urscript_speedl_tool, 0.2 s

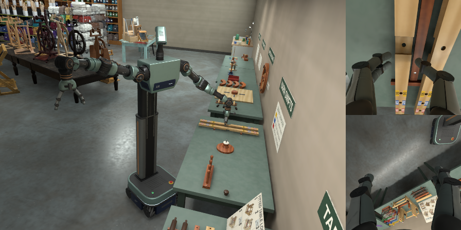R -546 574 1268, 0 100 0, 75 0 67, 126, tips 0 -75 146, 12 74 147, -12 74 147. L 593 1127 2211, 0 100 0, -26 0 -97, 50, tips 0 34 146, 12 -33 147, -12 -33 147. Base. Camera 1170, 2 43 90, 100 -5 0

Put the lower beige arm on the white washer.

speedl(in_tool([0.000, 0.000, 0.000, 0.00, 0.00, 0.00]), a=5) # right
rq_move(0) # right
set_thumb([0.000, 0.000, 0.000]) # right
set_index([0.000, 0.000, 0.000]) # right
set_middle([0.000, 0.000, 0.000]) # right
speedl(in_tool([-0.004, -0.001, 0.041, 0.00, 0.00, 0.00]), a=5) # left
rq_move(173) # left
set_thumb([0.000, -0.005, 0.000]) # left
set_index([0.000, 0.005, 0.000]) # left
set_middle([0.000, 0.005, 0.000]) # left
set_base([0.000, 0.000, 0.00])
